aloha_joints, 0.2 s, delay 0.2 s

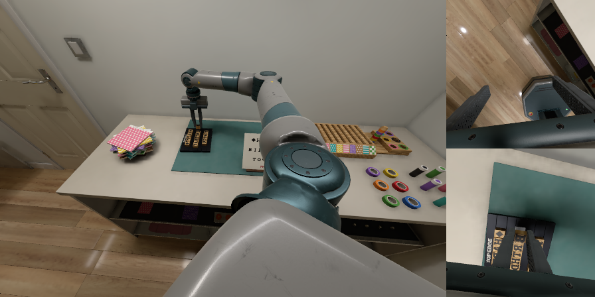R joints 81 65 -85 80 -93 87 -109, 618 -556 66, 0 0 -100, -83 -56 0, 23. L joints 107 42 -91 104 -75 97 -117, 579 218 263, 0 0 -100, 0 -100 0, 128. Torso joints 661. Base. Head -55 46. Camera 102 -67 588, 40 -57 -72, -82 -57 0
[1.867, 0.734, -1.588, 1.822, -1.314, 1.690, -2.039, 1.00, 1.420, 1.126, -1.477, 1.395, -1.630, 1.516, -1.898, 0.18, 0.661, 0.000, 0.000, 0.000, -0.961, 0.799]

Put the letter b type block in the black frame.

[1.867, 0.734, -1.588, 1.821, -1.314, 1.690, -2.039, 1.00, 1.404, 1.125, -1.480, 1.396, -1.634, 1.498, -1.894, 0.13, 0.661, 0.000, 0.000, 0.000, -0.961, 0.799]
